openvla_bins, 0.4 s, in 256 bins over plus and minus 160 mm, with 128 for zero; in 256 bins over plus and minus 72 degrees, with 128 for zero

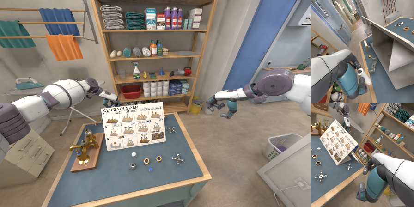R 334 54 561, -2 81 59, -60 -48 64, 18, tips 24 31 133, 26 85 135, 9 55 92. L -342 44 860, -1 81 58, -95 17 -25, 8, tips 24 -38 133, 27 -77 135, 9 -55 79. Base. Camera 707, 0 -81 -59

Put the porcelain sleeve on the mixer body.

128 128 128 128 128 128 39 128 128 128 128 128 128 128 128 128 98 106 77 129 128 127 0 128 128 128 128 128 128 128 128 128 128 128 128
